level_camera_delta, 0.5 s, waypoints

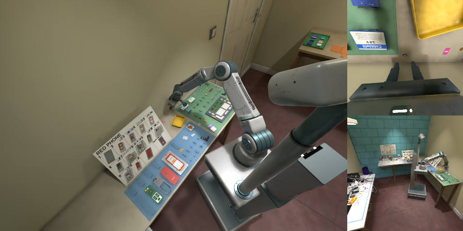R -89 938 826, -28 94 19, -57 -1 -82, 32. Base. Camera 985, -7 79 62, 100 8 0

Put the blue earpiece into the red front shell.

R499512500500500500486 B500500500
